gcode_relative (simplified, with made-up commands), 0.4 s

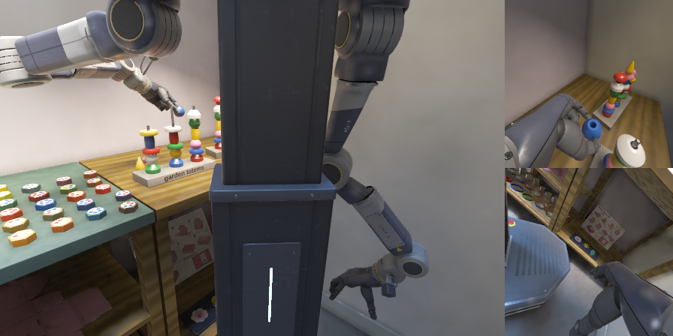R 104 -288 547, 0 0 -100, 65 76 0, 96, tips 15 -12 123, 21 106 124, 4 106 125, -13 107 122, -28 104 102. L 550 262 1053, 2 -66 -75, -100 -4 0, 23, tips 15 -20 124, 16 -70 125, 6 -45 63, -10 -42 56, -22 -41 51. Base. Camera -475 50 1172, 94 -7 -32, -7 -100 1

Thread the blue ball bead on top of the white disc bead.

T2 G91 G1 X-72.2 Y-2.3 Z50.5 A-0.1 B0.1 C-12.3 S7.3
